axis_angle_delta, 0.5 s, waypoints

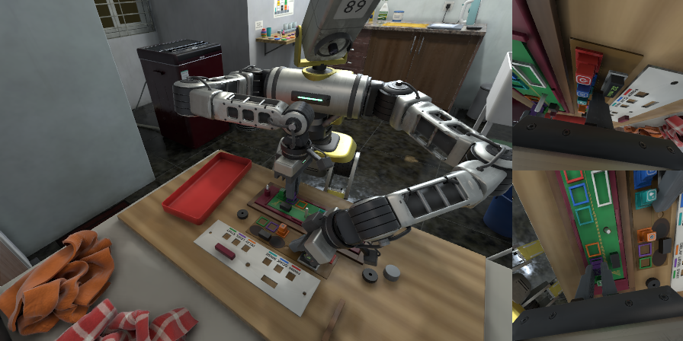R 345 38 66, 0 0 -100, 98 -17 0, 13. L 480 97 35, -10 -60 -79, 98 -18 2, 0. Base. Camera 828 184 508, -71 -37 -60, -44 90 -3

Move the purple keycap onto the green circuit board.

right position: 0.2 0.3 -1.4; rotation: -0.17 0.97 0.16 0.2; gripper: 0.7
left position: 0.0 0.3 -1.9; rotation: 0.93 0.34 0.12 1.8
base: 0.0 0.0 0.0
